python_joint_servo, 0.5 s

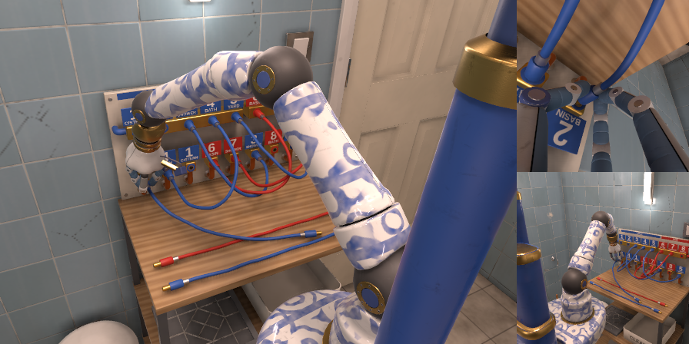R joints -6 44 18 79 -23 41 -67, 669 181 91, 33 6 -94, -17 99 1, 7, tips 0 -26 145, 2 1 145, -7 0 147. Torso joints 462. Base. Camera -172 389 675, 70 -46 -54, -52 -85 4
arm.servo_j([-0.111, 0.766, 0.311, 1.374, -0.394, 0.710, -1.177])
arm.gripper.move(0.007)
arm.move_thumb(0.000, -0.026, 0.145)
arm.move_index(0.002, 0.001, 0.145)
arm.move_middle(-0.007, 0.000, 0.147)
torso.move(0.462)
base.move(0.000, 0.000, 0.000)

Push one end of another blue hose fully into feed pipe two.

arm.servo_j([-0.104, 0.840, 0.318, 1.240, -0.390, 0.768, -1.219])
arm.gripper.move(0.050)
arm.move_thumb(0.000, 0.012, 0.121)
arm.move_index(-0.038, -0.023, 0.091)
arm.move_middle(0.039, -0.022, 0.089)
base.move(0.000, 0.000, 0.001)
